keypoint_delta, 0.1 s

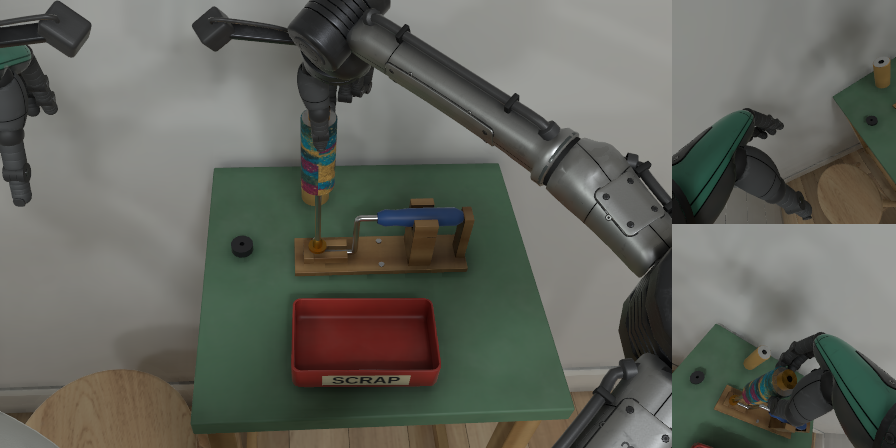R -1 471 553, 1 100 0, 1 0 100, 33, tips 15 22 124, 24 70 125, 6 69 125, -10 40 57, -21 40 52. L -261 413 445, 0 100 0, 13 0 -99, 96, tips 15 12 123, 21 -106 124, 4 -106 125, -13 -107 122, -28 -104 102. Base. Camera 708, 2 75 66, 100 -3 0

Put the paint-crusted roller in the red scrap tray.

R502464493501500515501501485t501515497i499492498m500494498r500500500l500500499 L500500500
